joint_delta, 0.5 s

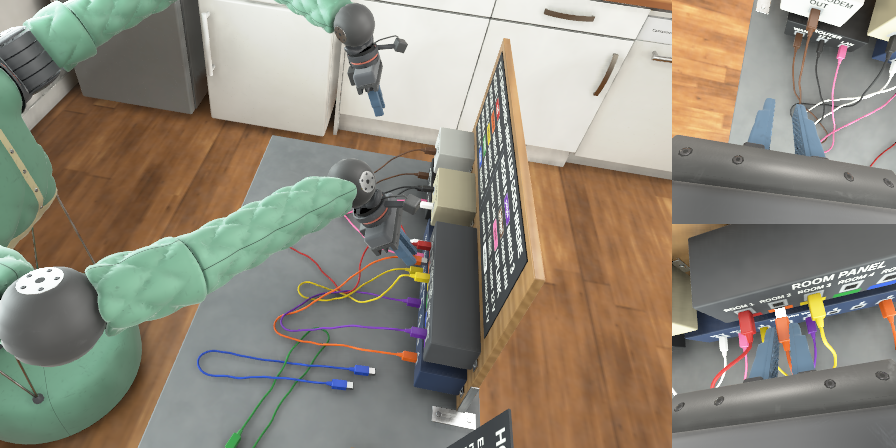R joints 102 18 -103 79 -114 63 -112, 1020 38 141, 64 3 -77, 4 -100 -1, 14. L joints 118 56 -112 95 90 -72 42, 887 416 213, 39 2 -92, 6 -100 0, 22. Torso joints 451. Camera 960 -644 902, -9 68 -72, 97 22 8

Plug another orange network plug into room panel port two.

R497496501485500488480486
